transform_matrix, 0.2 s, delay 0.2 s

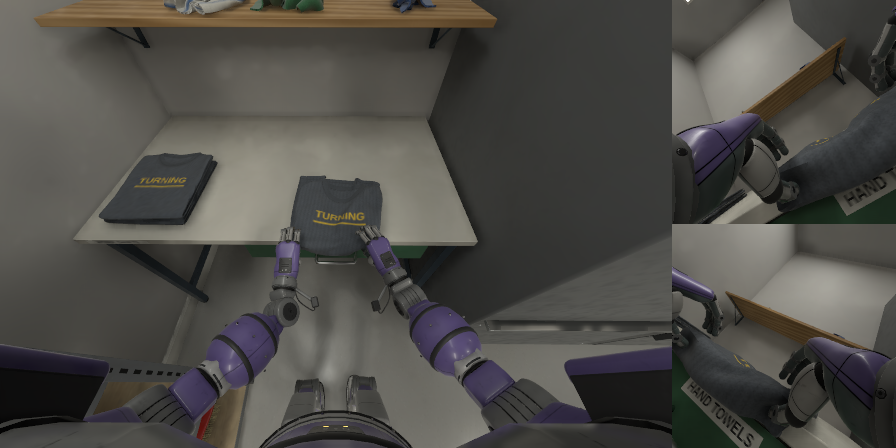R 442 -80 824, 76 37 -54, 49 24 84, 41, tips 15 19 124, 21 74 125, 4 74 125, -13 75 122. L 442 121 824, 84 0 -54, -54 0 -84, 42, tips 15 -18 124, 21 -75 125, 4 -74 125, -12 -75 121. Base. Head 0 54. Camera 79 0 1422, 58 0 -81, 0 -100 0
right matrix: -0.436 0.487 0.757 0.442 0.900 0.237 0.367 -0.080 -0.001 0.841 -0.542 0.824; gripper: 0.041; thumb: 0.015 0.019 0.124; index: 0.021 0.074 0.125; middle: 0.004 0.074 0.125; ring: -0.013 0.075 0.122
left matrix: 0.000 -0.540 0.841 0.442 -1.000 -0.002 -0.001 0.121 0.003 -0.841 -0.540 0.824; gripper: 0.042; thumb: 0.015 -0.018 0.124; index: 0.021 -0.075 0.125; middle: 0.004 -0.074 0.125; ring: -0.012 -0.075 0.121
base: 0.000 0.000 0.000
head: 0.002 0.950

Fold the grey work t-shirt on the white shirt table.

right matrix: -0.429 0.496 0.755 0.444 0.903 0.240 0.356 -0.078 -0.005 0.835 -0.550 0.831; gripper: 0.062; thumb: 0.015 0.006 0.124; index: 0.021 0.088 0.125; middle: 0.004 0.088 0.125; ring: -0.013 0.089 0.122
left matrix: 0.000 -0.554 0.832 0.443 -1.000 0.004 0.003 0.121 -0.005 -0.832 -0.554 0.830; gripper: 0.063; thumb: 0.015 -0.005 0.124; index: 0.021 -0.089 0.125; middle: 0.004 -0.089 0.125; ring: -0.013 -0.089 0.121
